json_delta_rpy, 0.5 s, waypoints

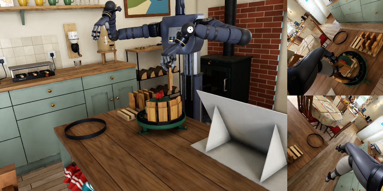R 531 -302 495, 0 0 -100, 100 0 0, 96, tips 15 -12 123, 21 106 124, 4 106 125, -13 107 122, -28 104 102. L 545 218 321, 0 -1 -100, -75 66 -1, 7, tips 15 -35 124, 24 -57 125, 6 -57 125, -10 -42 56, -22 -41 51. Base. Camera 1549 895 560, -72 -63 -30, -64 77 -7

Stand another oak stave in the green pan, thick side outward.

{"right": {"position": {"x": -0.1, "y": -0.5, "z": -0.4}, "thumb": {"thumb_x": 0.0, "thumb_y": 0.1, "thumb_z": 0.0}, "index": {"index_x": 0.0, "index_y": -0.1, "index_z": 0.0}}, "left": {"position": {"x": -6.2, "y": 48.8, "z": -98.7}, "rotation": {"roll": 0.0, "pitch": 0.0, "yaw": -5.3}, "grip": 0.00, "thumb": {"thumb_x": 2.0, "thumb_y": -15.3, "thumb_z": -5.3}, "index": {"index_x": -1.8, "index_y": 8.1, "index_z": -2.8}, "middle": {"middle_x": -0.6, "middle_y": 7.6, "middle_z": -3.6}, "ring": {"ring_x": -0.2, "ring_y": -0.2, "ring_z": -0.2}, "little": {"little_x": 0.4, "little_y": 0.0, "little_z": -0.1}}}
